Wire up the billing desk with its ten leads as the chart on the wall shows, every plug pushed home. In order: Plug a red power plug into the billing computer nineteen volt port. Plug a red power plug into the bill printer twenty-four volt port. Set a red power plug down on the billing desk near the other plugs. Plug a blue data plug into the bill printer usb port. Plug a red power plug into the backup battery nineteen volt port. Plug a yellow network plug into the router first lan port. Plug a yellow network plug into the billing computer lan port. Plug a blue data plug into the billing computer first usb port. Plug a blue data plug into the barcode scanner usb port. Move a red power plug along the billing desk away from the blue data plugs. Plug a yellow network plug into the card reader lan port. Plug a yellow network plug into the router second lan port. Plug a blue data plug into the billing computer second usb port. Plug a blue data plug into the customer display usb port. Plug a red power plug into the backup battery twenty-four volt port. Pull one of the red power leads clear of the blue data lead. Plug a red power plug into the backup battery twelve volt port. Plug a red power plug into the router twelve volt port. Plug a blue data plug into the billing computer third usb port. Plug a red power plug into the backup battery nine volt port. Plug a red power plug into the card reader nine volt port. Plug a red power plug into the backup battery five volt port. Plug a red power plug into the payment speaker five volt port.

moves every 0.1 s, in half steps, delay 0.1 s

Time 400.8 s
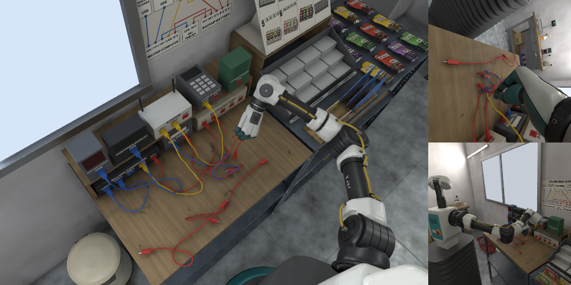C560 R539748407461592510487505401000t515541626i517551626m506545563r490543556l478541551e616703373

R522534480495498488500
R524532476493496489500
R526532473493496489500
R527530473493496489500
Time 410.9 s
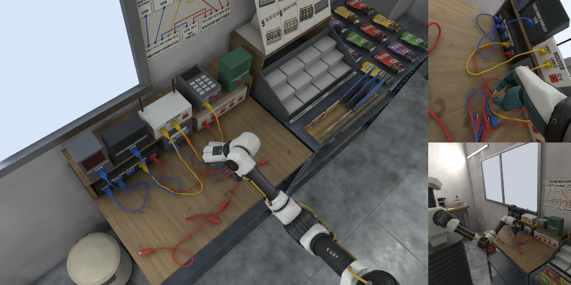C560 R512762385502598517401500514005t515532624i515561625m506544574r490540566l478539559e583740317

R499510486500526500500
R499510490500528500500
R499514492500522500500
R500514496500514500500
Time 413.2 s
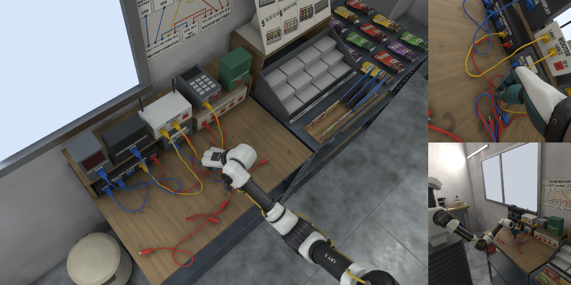C560 R512769383506599516406500533000t515544625i517553626m506544574r490540566l478539559e582745312

Rt502523491i504476490
Rt503522491m500500497r500500497
Rm500500497r500500497l501500498
Rt505523491l500500498
Rt505513495i502488495m500499500r499500500l501500500
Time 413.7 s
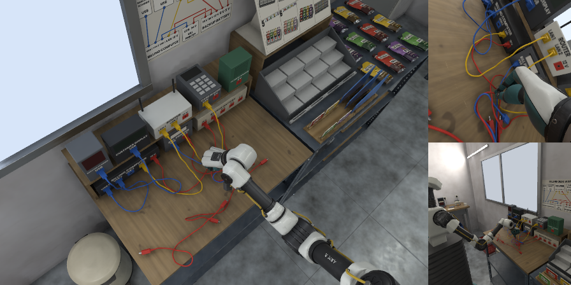C560 R512769383506599516406500533000t511543625i517550625m506544569r490540561l479539555e582745312

Rt504498499i499506501m500500503r500500502l500500503
Rt504490499i498513501m500500505
Ri498510500r500500502l500500503
Rt501492500i498506499r500500502
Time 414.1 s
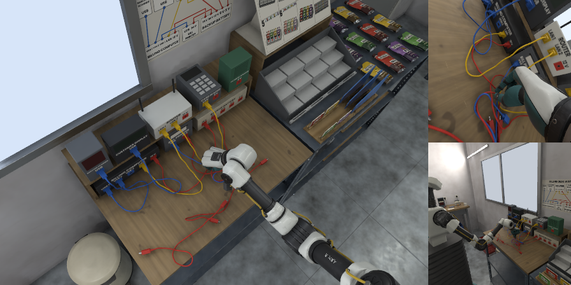C560 R512769383506599516406500533000t515539624i517558626m506543573r490540563l479539558e582745312

Rr500500502
Rr500500502l500500501
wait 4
R500498498
R500502498
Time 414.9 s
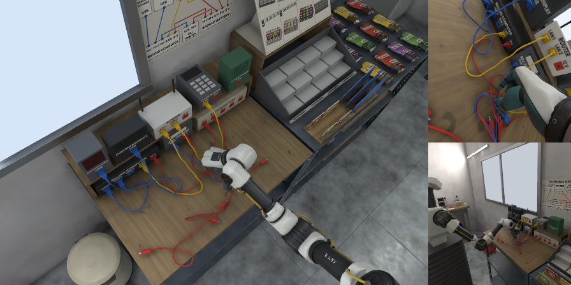C560 R512769383506599516406500533004t515533624i515561625m506544574r490540566l479539560e582745312

R500504496
R502504496
hold
hold
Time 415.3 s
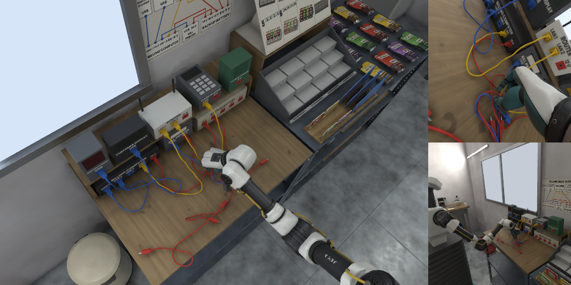C560 R512770383506599516406500533004t515533624i515561625m506544574r490540566l479539560e582745311

R500496498
hold
hold
Rt500505500i501496500
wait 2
Rt500504500i500496500
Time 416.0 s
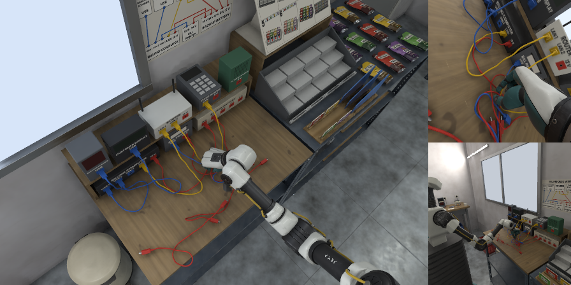C560 R512770383506599516406500533000t515537624i516558625m506544574r490540566l479539560e582745311

Rt500504500
Rt500504500i500496500
Rt500504500i501496500
Rt500506500i501495500
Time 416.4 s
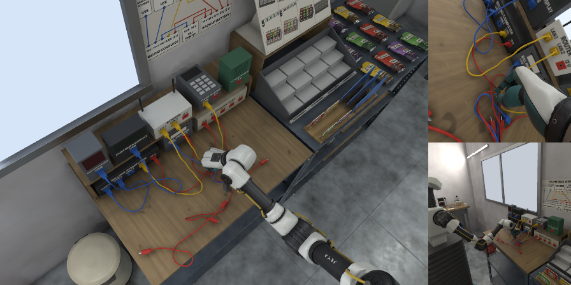C560 R512770383506599516406500533000t515540625i516555626m506544574r490540566l479539560e582745311

Ri501494499
Rt500506499i501493498
Rt500506498
Rt501513495i502487495m500500498r500501498l500500498
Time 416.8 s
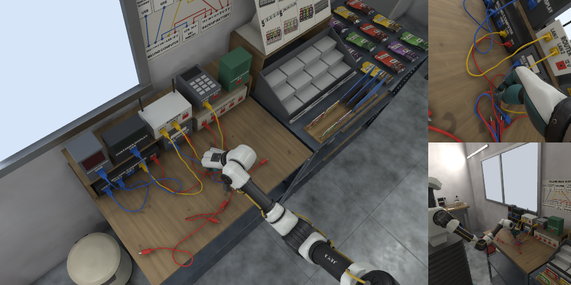C560 R512770383505599516406500533000t515542626i517554626m506544574r490540566l479539560e582745311

Rt501520492i503479492m500500497r500500497
Rt502523490i504477490m500500497l501500497
Rm500500497r500500497l501501497
Rt503522491i503480490m500500497r500500497
Rm500500497r500500497l501500498
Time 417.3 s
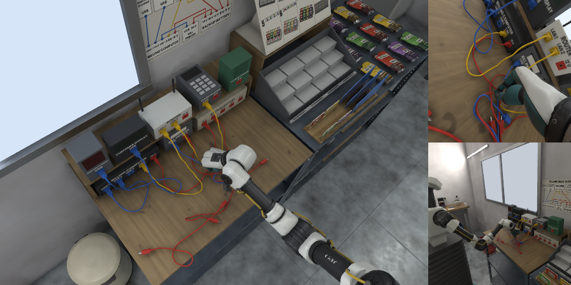C560 R512770383506599516406500533000t512544624i517550625m506544571r490540562l479540556e582745311

Rm500500497r500500497l500500498
Rm500500497l500500498
Rm500500497r500501497l500500498
Rm500500497l500501498
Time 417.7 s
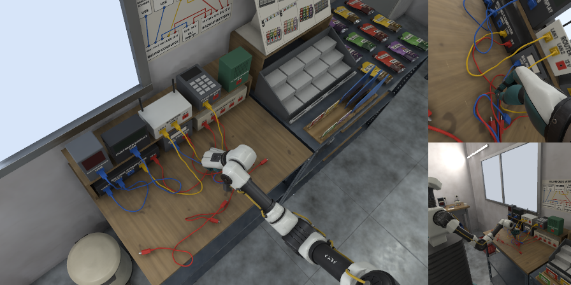C560 R512770383506599516406500533000t511544624i517551625m506544566r491540559l479540553e582745311

Rm500500497
Rm500501498r499501499
Rt506521492i504479491l500501499
Rt505513495i502487494m500500502r500500501l500500501
Rt505497499i500502499m500497504l501499504
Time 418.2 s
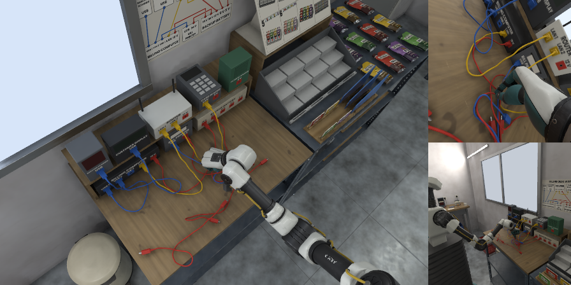C560 R512770383506599516406500533000t511544624i517551626m506545563r490541557l478541552e582745311

Rt504486500i498512500m500499507r500499506l501498507
Rt504486500i499513500m500500506
hold
Rt500495500m500500503r500500502l500500502
